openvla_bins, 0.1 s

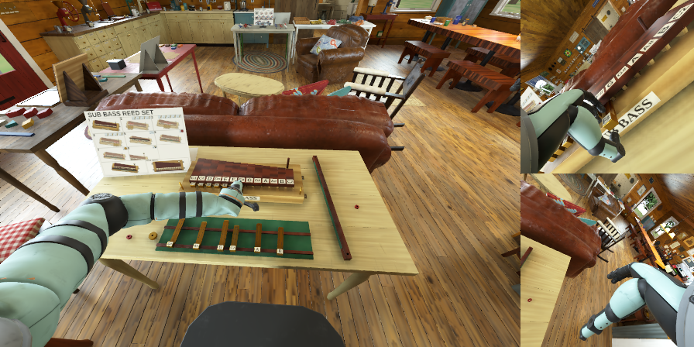R 477 -138 322, 0 69 73, 53 -62 58, 81, tips 13 -10 103, 18 89 104, 3 90 105. L -84 90 735, -1 50 86, 5 86 -50, 25, tips 13 -13 91, 13 -66 91, 5 -36 62. Base. Camera 1449, 0 -69 -73

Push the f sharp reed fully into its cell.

128 128 128 128 128 128 255 128 128 128 128 128 128 128 128 128 128 126 127 138 130 130 80 128 128 128 128 128 128 128 128 128 128 128 128
